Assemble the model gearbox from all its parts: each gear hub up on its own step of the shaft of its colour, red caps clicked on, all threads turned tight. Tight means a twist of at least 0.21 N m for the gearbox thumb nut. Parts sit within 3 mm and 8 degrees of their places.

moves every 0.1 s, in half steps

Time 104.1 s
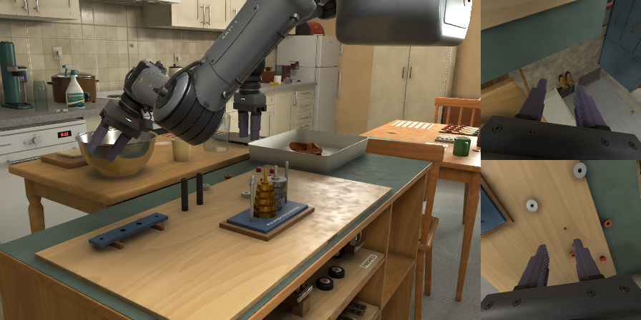C514 R508568569500600500437500578040e568468596 L416567509442581497430448450044e479526426

L527558502441592505500
L525562485445580503500e469472477
L523558472452568500500e473474479
L517548466460552497500e482482483
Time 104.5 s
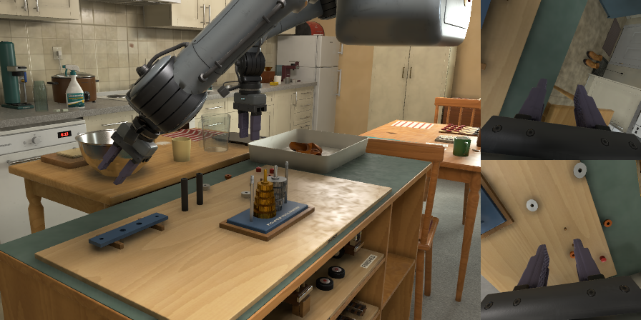C514 R508568569500600500437500578040e568468596 L422581507438579503427441536044e472520420

L513536473473536496500e490488489
L507522483484520495500
hold
L501502498498500499500
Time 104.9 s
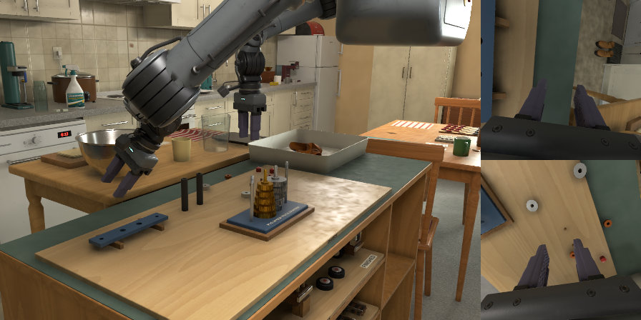C514 R508568569500600500437500578040e568468596 L423587502441580503434449556044e470519419

hold
hold
hold
L502498508500504500500
